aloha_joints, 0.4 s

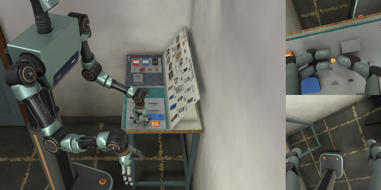R joints 23 11 95 23 -105 95, 566 -249 1113, 21 21 -96, 3 -98 -21, 126, tips 0 -75 146, 12 74 147, -12 74 147. L joints 0 4 74 4 -74 4, 399 268 825, 0 0 -100, -100 -9 0, 11, tips 0 15 129, 12 -14 130, -12 -13 130. Torso joints 945. Base. Camera 895 -1012 2269, -26 70 -66, 94 34 -1
[0.004, 0.070, 1.292, 0.073, -1.295, 0.073, 0.09, 0.000, 0.015, 0.129, 0.012, -0.014, 0.130, -0.012, -0.013, 0.130, 0.405, 0.188, 1.654, 0.409, -1.833, 1.655, 1.00, 0.000, -0.075, 0.146, 0.012, 0.074, 0.147, -0.012, 0.074, 0.147, 0.945, 0.000, 0.000, 0.000]

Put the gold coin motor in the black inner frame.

[0.003, 0.069, 1.285, 0.073, -1.286, 0.072, 0.09, 0.000, 0.015, 0.129, 0.012, -0.014, 0.130, -0.012, -0.013, 0.130, 0.405, 0.188, 1.654, 0.409, -1.833, 1.655, 1.00, 0.000, -0.075, 0.146, 0.012, 0.074, 0.147, -0.012, 0.074, 0.147, 0.945, 0.000, 0.000, 0.000]
